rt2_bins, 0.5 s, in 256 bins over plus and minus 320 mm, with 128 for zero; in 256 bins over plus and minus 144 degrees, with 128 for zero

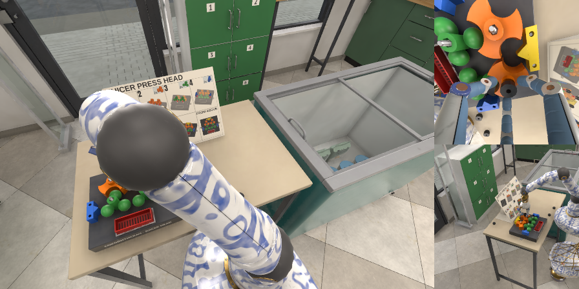R 442 248 117, 0 0 -100, 73 -68 0, 41, tips 0 -27 146, 26 15 147, -24 15 146. Base. Head -21 51. Camera 11 124 693, 59 -22 -78, -35 -94 0

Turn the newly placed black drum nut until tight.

0 129 127 128 128 128 185 181 128 128 128 128 128 128 128 128 128 128 128 128 128 128
